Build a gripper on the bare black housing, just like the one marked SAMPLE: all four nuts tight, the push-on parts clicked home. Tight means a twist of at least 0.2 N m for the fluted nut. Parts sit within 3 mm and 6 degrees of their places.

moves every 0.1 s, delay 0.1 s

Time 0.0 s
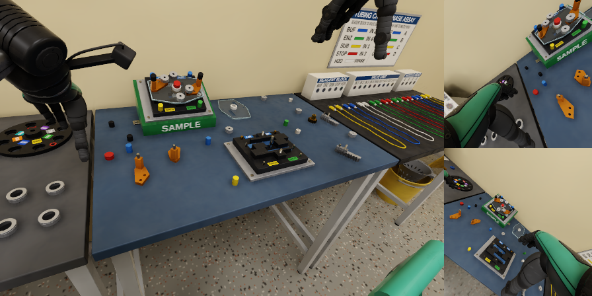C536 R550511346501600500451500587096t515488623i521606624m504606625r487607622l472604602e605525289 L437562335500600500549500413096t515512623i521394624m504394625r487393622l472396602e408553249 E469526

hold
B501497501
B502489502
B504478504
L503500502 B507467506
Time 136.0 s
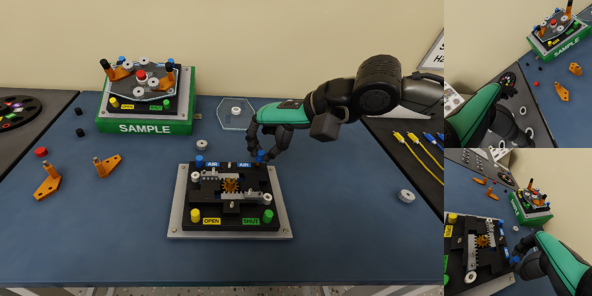C543 R521575325493600503423493564008t515535624i523559625m506558625r490543556l478541551e617531266 L387554302500600500509500400096t515512623i521394624m504394625r487393622l472396602e371535200 E484532

hold
R499501500500500501500
R498502500
R499503500
R500504500
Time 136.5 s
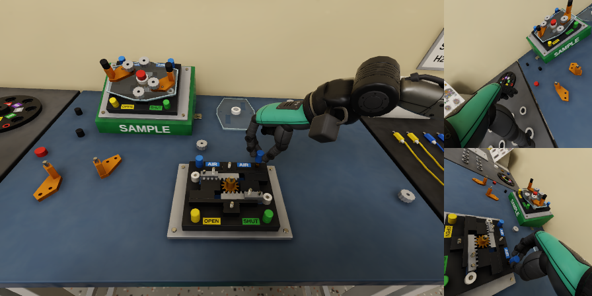C543 R520575325492600502423492564008t515535624i523559625m506558625r490543556l478541551e617531266 L387554302500600500509500400096t515512623i521394624m504394625r487393622l472396602e371535200 E484532

R500507500
R500509500
R500506500
hold
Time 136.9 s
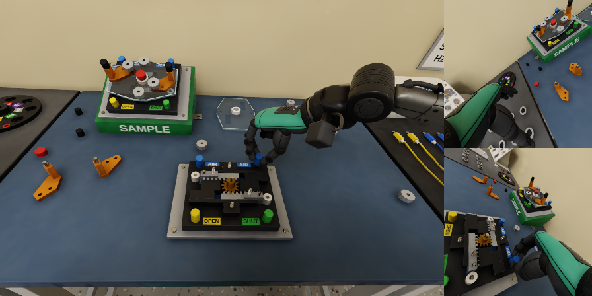C543 R520578325492600502423492564008t515535624i523559625m506558625r490543556l478541551e617532266 L387554302500600500509500400096t515512623i521394624m504394625r487393622l472396602e371535200 E484532

R500500500
hold
Rt500512496i499495498
R500502500t500517494i499493497m500491495
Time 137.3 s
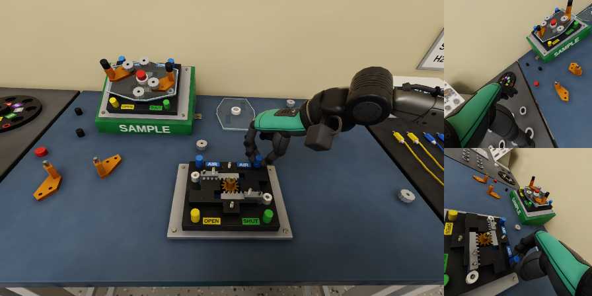C543 R520579325492600502423492564008t515535624i523559625m506558625r490543556l478541551e617532266 L387554302500600500509500400096t515512623i521394624m504394625r487393622l472396602e371535200 E484532

R500504500m500490495
R500506500t500518493
R500507500t500520493i499493498m499490495
R500509500t501521492i498492497m499489495
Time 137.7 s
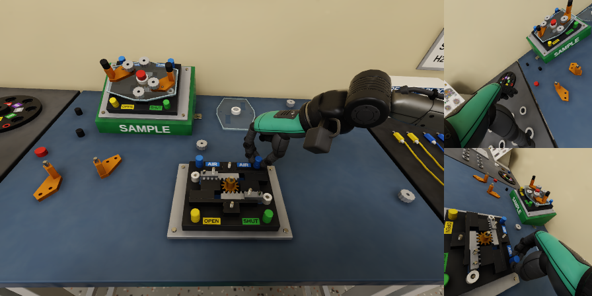C543 R520580325492600502423492564007t515536624i524559625m507558625r490543556l478541551e617532266 L387554302500600500509500400096t515512623i521394624m504394625r487393622l472396602e371535200 E484532

R500511500t501525490i498490497m499487494
R500511501t502528488i498489496m499486493
R500509501t503531486i498488495
R500502500t503530486
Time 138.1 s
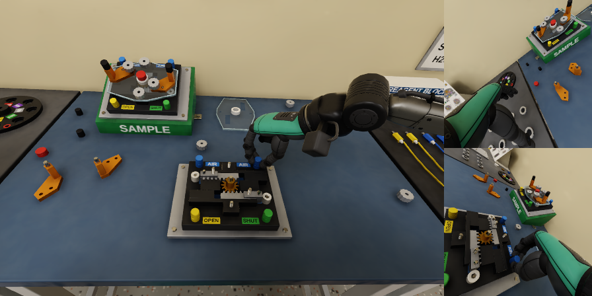C543 R520580326492600504423491564007t515536624i524558625m507557625r490543556l478541551e617532267 L387554302500600501509501400096t515512623i521394624m504394625r487393622l472396602e371535200 E484532

R500496500
R500495501
Rt503528487
hold
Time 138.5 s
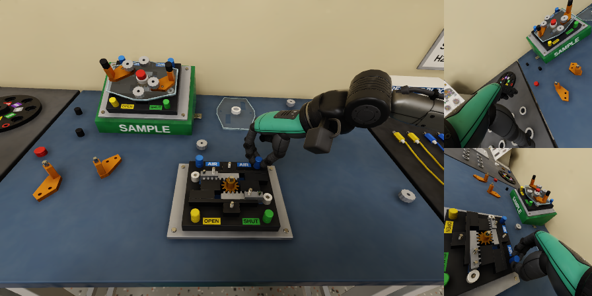C543 R521580325492600502423493564006t515536624i524558625m507558625r490543556l478541551e617532266 L387554302500600500509500400096t515512623i521394624m504394625r487393622l472396602e371535199 E484532

Rt503527489i498489496m498486494
Rt502520492i498492497m499490495
R499498501500499500500t500507498i499497499m500497499
R499499501500498500500t500499500i500500499m501502500
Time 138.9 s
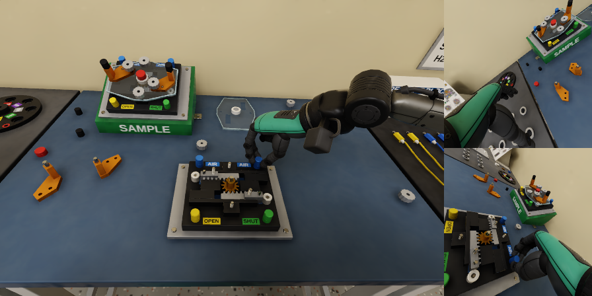C543 R521580325492600502423493564006t516536624i524559625m505556625r490543556l478541551e617532266 L387554302500600500509500400096t515512623i521394624m504394625r487393622l472396602e371535200 E484532

Rt499499500i500501500m501503500
Rt499499499i500502500m501504500
Rt499499499i500503500m501503500
Rt500498499i500504500m500504500
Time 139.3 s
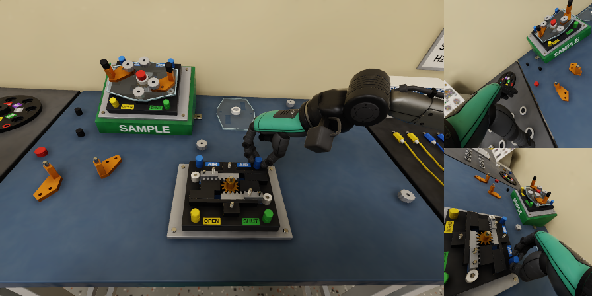C543 R520580325492600502422493562012t516533625i524560625m507559625r490543556l478541551e617532266 L387554302500600500509500400096t515512623i521394624m504394625r487393622l472396602e371535200 E484532

R500499499i500502500
R500493500t500492500i500507500m500508500r500498504l500499502
R500486502t500489501i500510501m500511501r500499503l501498505
R498477512i500508501r500498507l500499504
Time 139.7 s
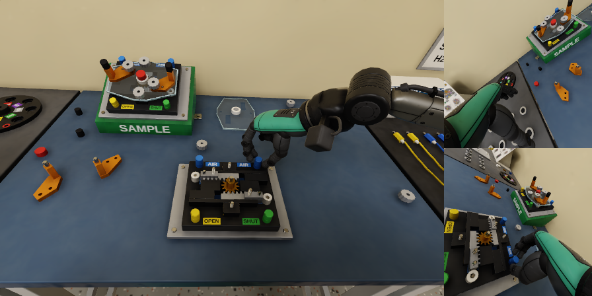C543 R520578325492600502422493562020t515530624i524565625m507564625r490543557l478541552e617532266 L387554302500600500509500400096t515512623i521394624m504394625r487393622l472396602e371535200 E484532

R496473525m499505500r500500504
R495476539i500501500r500500504l500500502e484490526
R494483548500500499500r500500502
R493490552500500498500i500501500r500500502l501500502
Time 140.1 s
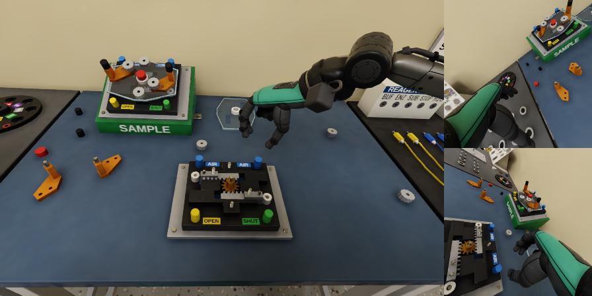C543 R519569335492600502422493562037t515521625i524573626m506574625r490541563l478540556e613529273 L387554302500600500509500400096t515512623i521394624m504394625r487393622l472396602e371535200 E484532

R492497553r500500502l501500502
R493502554500500499500
R493506553501499498500r500499501
R493510553l500499501e467498527
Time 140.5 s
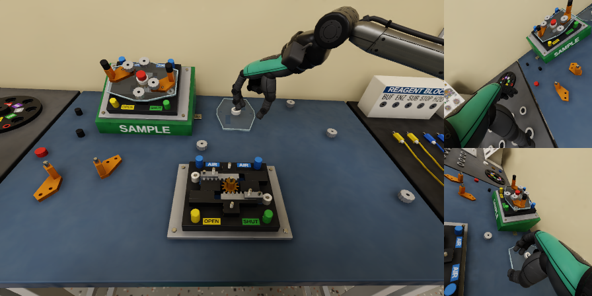C543 R516567356495600501422495562038t515520625i524573626m506574625r490541565l479540558e602528286 L387554302500600500509500400096t515512623i521394624m504394625r487393622l472396602e371535200 E484532

R493515551501500499500e465501526
R494520548501501499500
R495526541
R497527529501500499500
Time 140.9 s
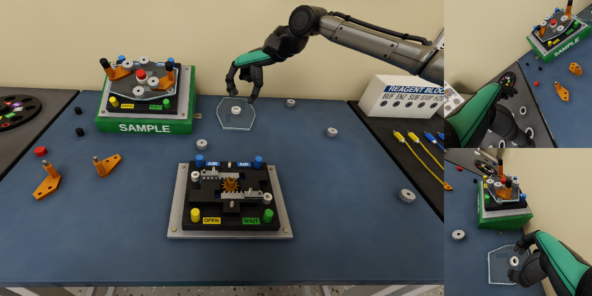C543 R514572377497600501421497562038t515520625i524573626m506574625r490540566l478539559e588528297 L387554302500600500509500400096t515512623i521394624m504394625r487393622l472396602e371535200 E484532

R499528517
R500523507
R500516502
hold
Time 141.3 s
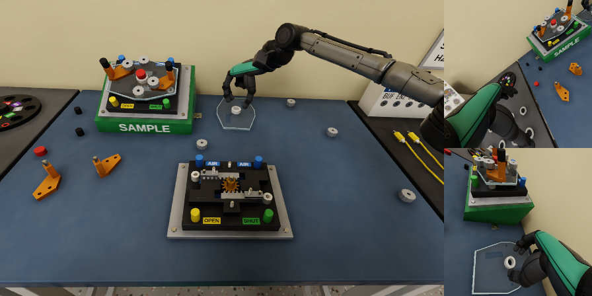C543 R513583385498600501421498561038t515520625i524573626m506574625r490540566l478539559e580533301 L387553302500600500509500400096t515512623i521394624m504394625r487393622l472396602e371535200 E484532

hold
R501500500
hold
hold
R500504499
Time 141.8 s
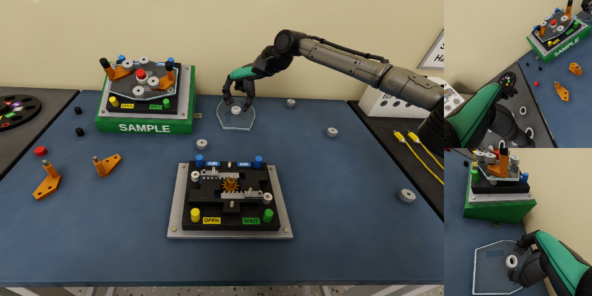C543 R513584386498600501421497562038t515520625i524573626m506574625r490540566l478539559e580534301 L387553302500600500509500400096t515512623i521394624m504394625r487393622l472396602e371535200 E484532

R499508499
R499509500
R499507500
R500504500
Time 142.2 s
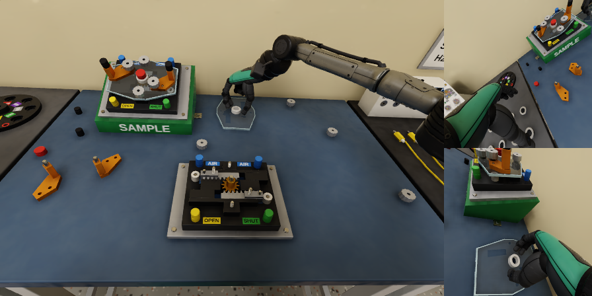C543 R512587386498600501421497562038t515520625i524573626m506574625r490540566l478539559e580535301 L387553302500600500509500400096t515512623i521394624m504394625r487393622l472396602e371535200 E484532

hold
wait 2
Rt500506500i500494500m500495500
Ri500489500m500489500
Ri500494500
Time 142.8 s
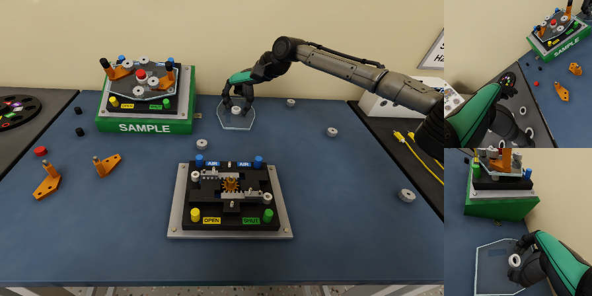C543 R512588386498600501421497562036t515521625i524572626m506573625r490540566l478539559e580535301 L387553302500600500509500400096t515512623i521394624m504394625r487393622l472396602e371535200 E484532

Rt500506500i500495500m500495500
Rt500505500i500499500m500501500
Rt500503499i500498499m500499499
Rt501513496i499493498m500492497r500500499l501500499
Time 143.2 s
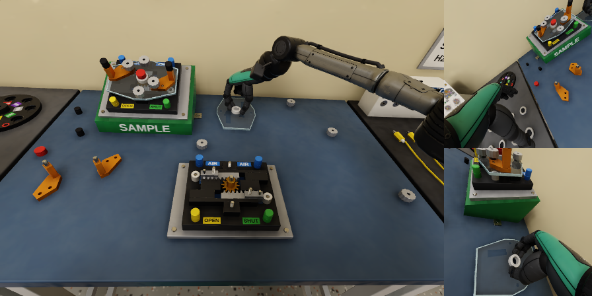C543 R512588386498600501421497562024t515526625i524565626m506566626r490540566l478539559e580535301 L387553302500600500509500400096t515512623i521394624m504394625r487393622l472396602e371535200 E484532

Rt502523492i498487496m500486495r500500497l501501497
Rt503529489i497484495m499484494
Rr500500497l501501497
Rr500500497l501500498
Rt502525491i498486496m500487495l500500498
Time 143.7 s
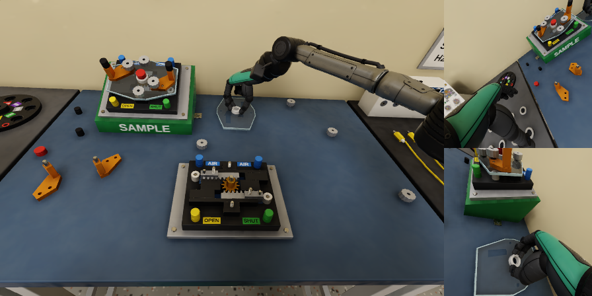C543 R512588386498600501421497561019t515529624i524563625m505563625r490540562l479540556e580535301 L387553302500600500509500400096t515512623i521394624m504394625r487393622l472396602e371535200 E484532

Rt502522492i498488496m501488495r500500497l500500498
R500498500t502518494i498490497m501490496l500500498
R500493500t501516495i498491497m500491496r500501497l500501498
R500484496500502500500t501515496i499492498m499492497l500501498e505489498
R499473490500506500500t501514497i499493498m499493498r500501498
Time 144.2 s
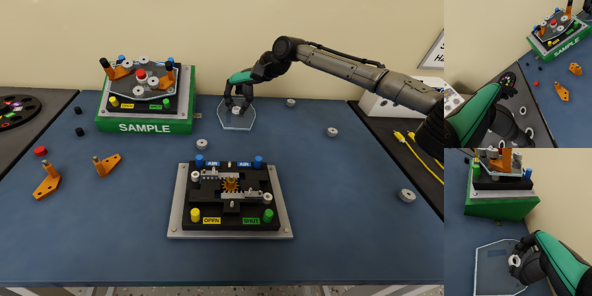C543 R512587385498600501421497562020t515528624i524563625m506563625r490540559l479540553e580535301 L387553302500600500509500400096t515512623i521394624m504394625r487393622l472396602e371535200 E484532

R498467480500511500500t501513497r500501498l500501499
R497468470500516500500i499494498l500501499
R497472463500521500500t501512497m500494497r500501499
R496476459500524500500t501511497i499495498r500502499
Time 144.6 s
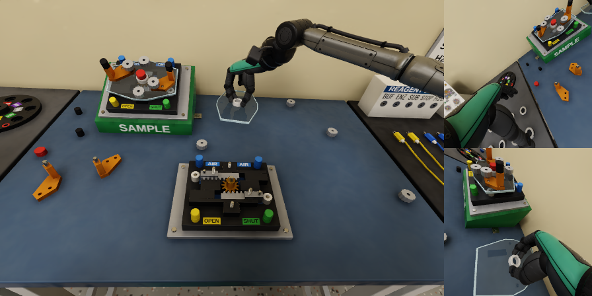C543 R512576378498600502431497572020t515527624i524563626m505563626r490542556l478542551e587528298 L387554302501600500509500400096t515512623i521394624m504394625r487393622l472396602e371535200 E484532

R496479457500525500500
R495482456499525500500t501512497
R495484456499526499500t501517495i499492498m500492497e504487495
R495486455499526499500t501520494i498491498m500491497e499485498
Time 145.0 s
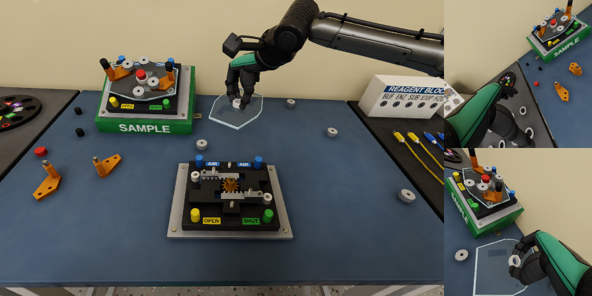C543 R510567361498600503459496591021t515527624i524563625m505563625r490543556l478542551e594522292 L387554302501600500509500400096t515512623i521394624m504394625r487393622l472396602e371535200 E484532

R495488454499527499500t501521493i498490497m500491496e495485501
R495490453499527500500t501520494m500490496e488487505
R495491453499527500500t501519494e484486506
R495493453498527499500t501518495m500491496
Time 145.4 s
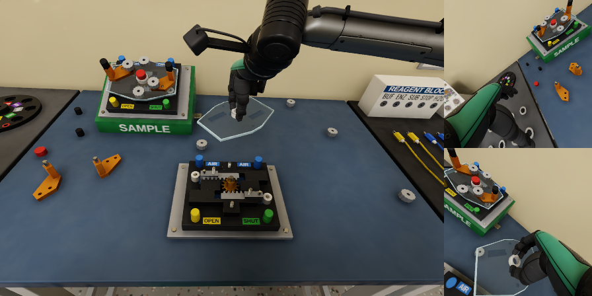C543 R508562343499600504495496600020t515528624i524563625m506563625r490543556l478542551e593517292 L387554302500600500509500400096t515512623i521394624m504394625r487393622l472396602e371535200 E484532

R495496453498527499500t501517495i499491497
R494498452498527499500e470482511
R495501454498526499500i499492498m500492497e468472506
R495505458499524499500e468469503
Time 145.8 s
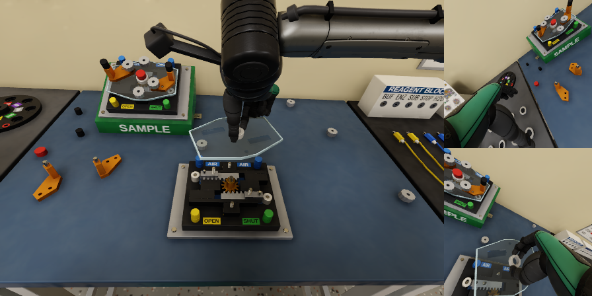C543 R506561324500600503533497594020t515528624i524563625m506563625r490543556l478542551e584511296 L387554302500600500509500400096t515512623i521394624m504394625r487393622l472396602e371535200 E484532

R496511468499518499500e472473500
R498515480498511499500t501516496e479481499
R499517490498506499500t501515496e488487499
R500514496t501514496e492493499
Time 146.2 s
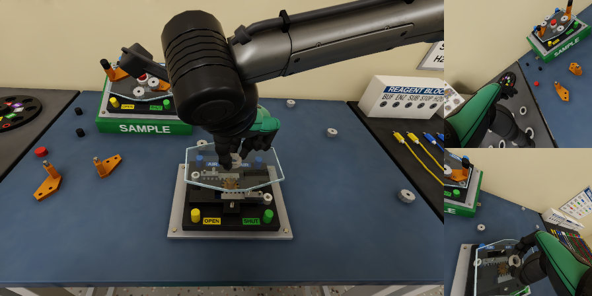C543 R505565311501600503556497583020t515528624i524563626m506563625r490543556l478542551e574501296 L387554302500600500509500400096t515512623i521394624m504394625r487393622l472396602e371535200 E484532

R500508499i499493498m500493498e496496499
Rt501514497e499498499
Rt501513497
Ri498494498
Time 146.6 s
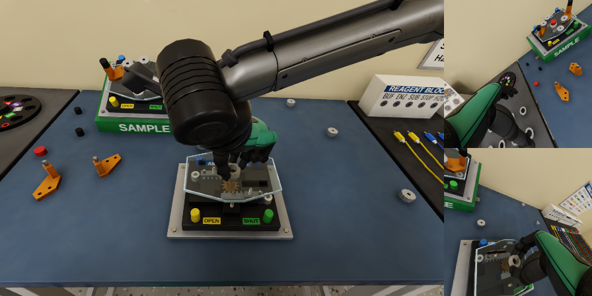C543 R505569309502600502558498582020t515528624i524563626m506563626r490543556l478542551e572498295 L387553302500600500509500400096t515512623i521394624m504394625r487393622l472396602e371535200 E484532

Rt501512497m500494497
R499501501500501500500t501510498i499495499m501495498
R499503501500502498500e492495500
R499505501500502498500i499495498e490493499
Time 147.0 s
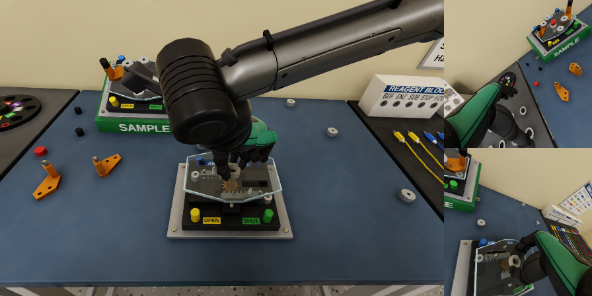C543 R505569310502600502558498581021t515527625i524563626m506563626r490543556l478542551e571498296 L387553302500600500509500400096t515512623i521394624m504394625r487393622l472396602e371535200 E484532

R499506500i499495498e492492498
R500507500500501500500t501510498i499496499e495496499
R501505500t501511497i499496499
R501503500t502512497i499495499
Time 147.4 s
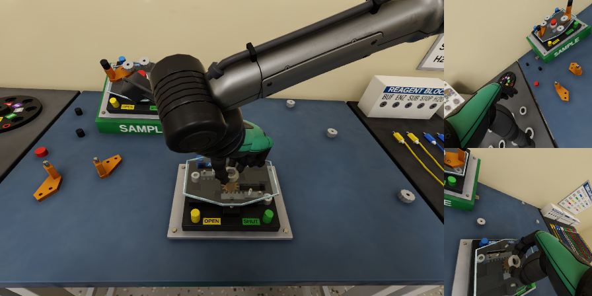C543 R505572310504600502560497580021t515527625i524563625m507563626r490543556l478542551e568496295 L387554302500600500509500400096t515512623i521394624m504394625r487393622l472396602e371535200 E484532

R500501500t501511498
hold
hold
Rt501509498
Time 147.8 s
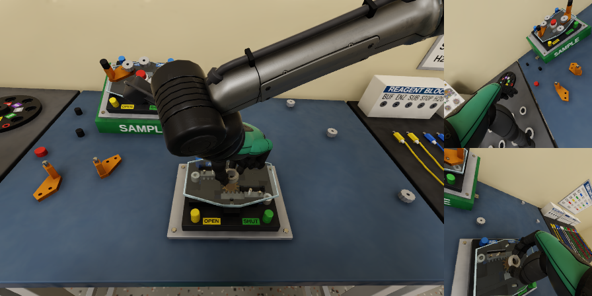C543 R505573310504600501560497580021t515527625i524563626m507563626r490543556l478542551e568496296 L387554302500600500509500400096t515512623i521394624m504394625r487393622l472396602e371535200 E484532

Rt501507498i499496499m499496498r500499501
R501498500500499500500t501506498i499497499r500499502l501499501
R501498499499499501500t500506499i499498499m500497499r500499503l501499502
R501499499t500509498i499496499m500496499
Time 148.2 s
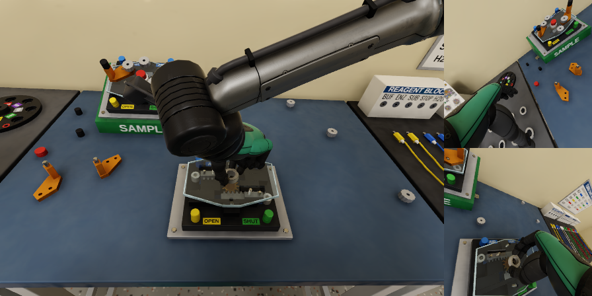C543 R505573310504600501560497580021t516526625i524563626m506563625r490543556l478541551e568496295 L387554302500600500509500400096t515512623i521394624m504394625r487393622l472396602e371535200 E484532

R501503499t501514497i499494498m500494498r500500501
R500507500t501516496i499493498m500493497r499500499l500501499
R500507500t501515496r499501498
Rt501513496
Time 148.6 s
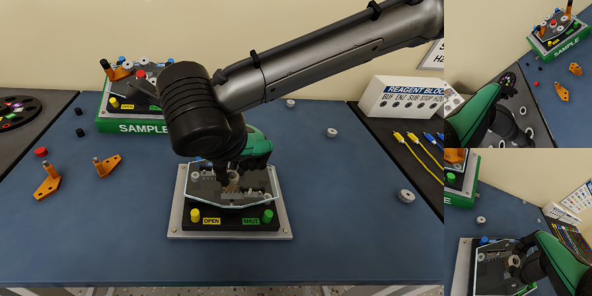C543 R505574310503600501559498580020t515527625i524563625m506563626r490542558l479541553e569497296 L387554302500600500509500400096t515512623i521394624m504394625r487393622l472396602e371535200 E484532

Rt501512497l500500499
Ri499494498m500494498r500500499
Rt501513496
R500501500
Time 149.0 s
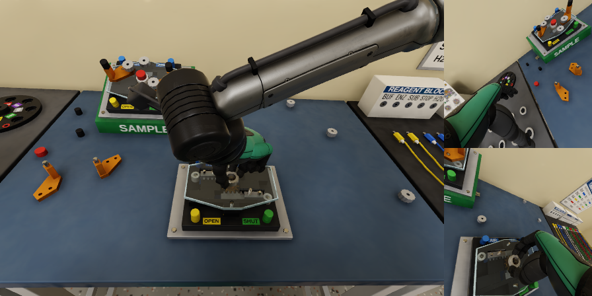C543 R505575310503600501559498580021t515527625i524563625m506563625r490543557l478542551e569498296 L387554302500600500509500400096t515512623i521394624m504394625r487393622l472396602e371535200 E484532

R500504500
R500505500t501516496i499492498m499492497
R500503500t501518495i498491497m499490496
R500503500t502520494i498490497
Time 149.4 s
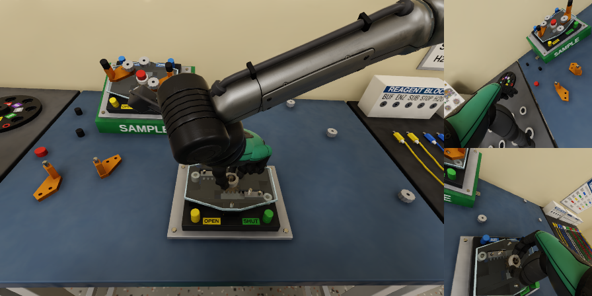C543 R505576310503600501559498580020t515527624i524563625m506563625r490543556l478542551e568498296 L387554302500600500509500400096t515512623i521394624m504394625r487393622l472396602e371535200 E484532

Ri498491497
hold
hold
R500499500500499500500
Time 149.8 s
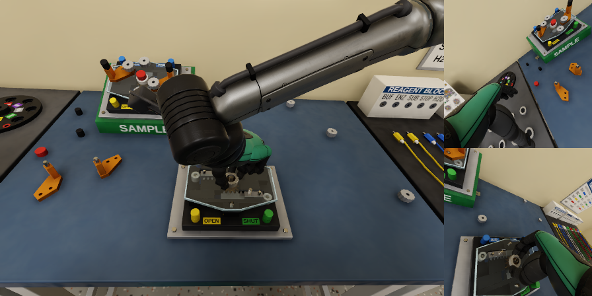C543 R505576310503600501559498580020t515528624i524562625m505563625r490543556l478542551e568498297 L387554302500600500509500400096t515512623i521394624m504394625r487393622l472396602e371535200 E484532

R501496500
R501496500500498500500
R500498499500497500500
R500500499
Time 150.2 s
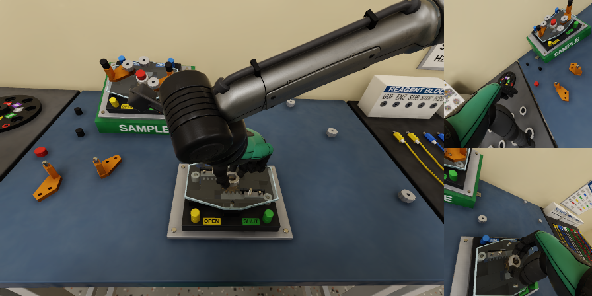C543 R506575310503600501558498582020t515528624i524563625m505563625r490543556l478542551e569498296 L387554302500600500509500400096t515512623i521394624m504394625r487393622l472396602e371535200 E484532

R500501500
R500501500
R500501500
R500501500
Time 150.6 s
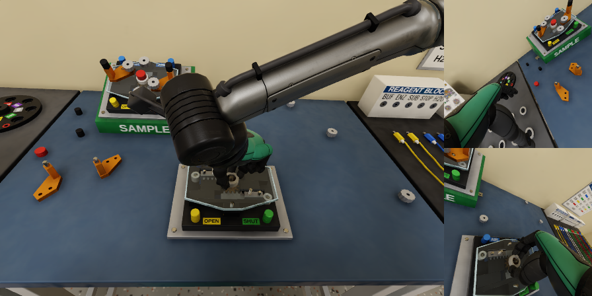C543 R505576310503600501556498583020t515528624i524563625m505563625r490543556l478542551e569498296 L387554302500600500509500400096t515512623i521394624m504394625r487393622l472396602e371535200 E484532

R500502500500501500500
R500502500500502500500
Rt501519494
R500500499500501500500
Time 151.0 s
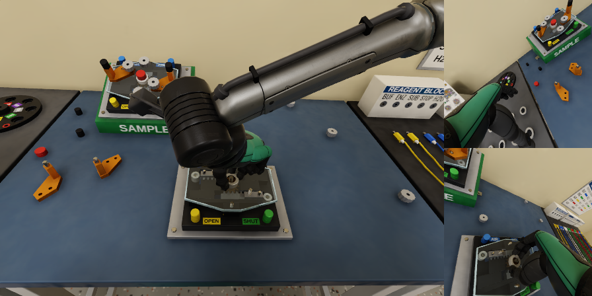C543 R505576310503600501558498582020t515528624i524563625m505563625r490543556l478542551e569498296 L387554302500600500509500400096t515512623i521394624m504394625r487393622l472396602e371535200 E484532

R500500499
hold
hold
R500501500
R500502500
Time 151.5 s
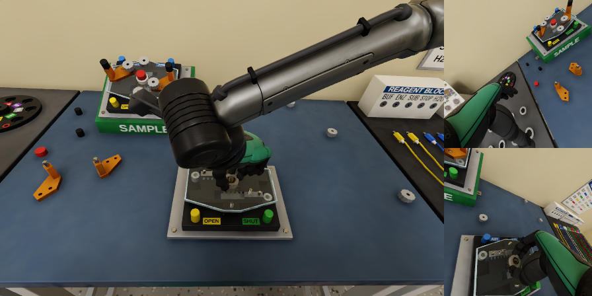C543 R505577310503600501558498581020t515528624i524563625m505563625r490543556l478542551e568499297 L387554302500600500509500400096t515512623i521394624m504394625r487393622l472396602e371535200 E484532

R500502500
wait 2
R500500500500499500500t500510498i499495499m500495498
R500499500t500499500i500499500m500499500
Ri500501500m500501500
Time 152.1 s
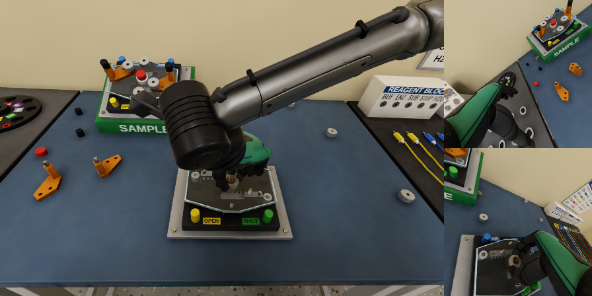C543 R505577310503600501558498581020t515528624i524563625m505563625r490543556l478542551e568499297 L387554302500600500509500400096t515512623i521394624m504394625r487393622l472396602e371535200 E484532

Rt500499500i500502500m500502500
Rt500499500i500502500m500502500
Rt500498500i500503500m500503500
Rt500496500i500505500m500506500r500499502l500499503
Rt500497500m501505500r500498506
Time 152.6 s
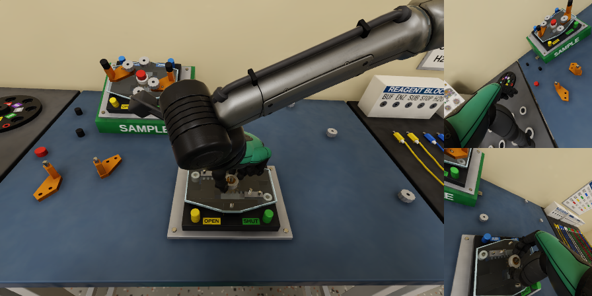C543 R505577310503600501558498582027t515524624i524566625m505566626r490543556l478541551e569499297 L387554302500600500509500400096t515512623i521394624m504394625r487393622l472396602e371535200 E484532

Rt500499500i500503500r500499505l501498506
R500496500t500498500i500504500m501504500
R500490500t500496500i500505500m500505500r500500502l500500503
R498484505500495500500r500500502l500500502e505493494
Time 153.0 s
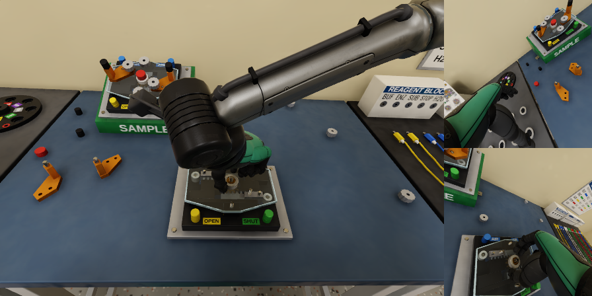C543 R505576310503600501558498582035t515521624i524572626m506572626r490541562l478539557e569499297 L387554302500600500509500400096t515512623i521394624m504394625r487393622l472396602e371535200 E484532

R493480517500487500500r500500502e510493493
R487482530500478500500r500500502e514497494
R483490541501471501500r500500502l501500501e515505497
R481501547501467501500e515512501
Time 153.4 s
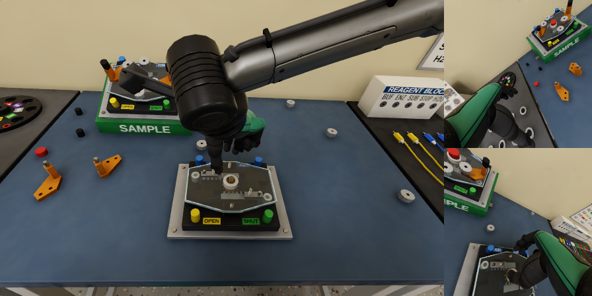C543 R501569318503600501538498592041t515518624i524575626m506575626r490541564l478539559e572496294 L387554302500600500509500400096t515512623i521394624m504394625r487393622l472396602e371535200 E484532

R480509548501466501500r500499501e513517504
R480515546501468501500e509518506
R482520542501470501500r500499501e506520507
R486523534501476501500e502518507
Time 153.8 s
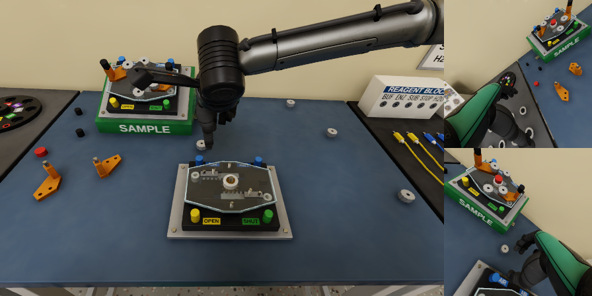C543 R493573337501600502494498600042t515518624i524575626m506576626r490540566l479539559e576502296 L387554302500600500509500400096t515512623i521394624m504394625r487393622l472396602e371535200 E484532

R491526522501484501500e500517507
R495524512501491501500e500512505
R498518504
R499512500500499501500
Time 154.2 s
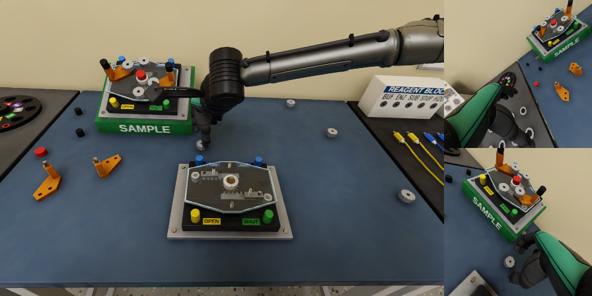C543 R490583346500600502473498596042t515518624i524575626m506576626r490540566l479539559e576508298 L387554302500600500509500400096t515512623i521394624m504394625r487393622l472396602e371535200 E484532

R500505500
hold
hold
hold
